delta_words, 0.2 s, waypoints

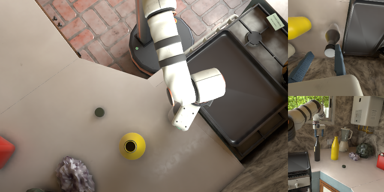R 141 733 128, 0 100 0, 51 0 86, 74. Camera 1030, 0 98 19, 100 0 0

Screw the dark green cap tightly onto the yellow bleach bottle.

R right 0
